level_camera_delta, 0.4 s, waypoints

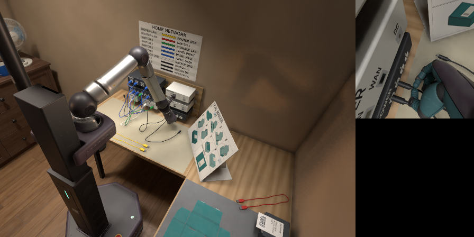R 28 950 1127, -16 75 64, 77 50 -39, 0, tips 18 38 106, 19 54 108, 7 43 67, -10 41 60, -21 40 54. Base. Camera 997, 6 64 76, 100 -9 0

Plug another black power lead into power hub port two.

R505500510500500500500t501509495i502492496m500501497r499501497l500501498 B500500500
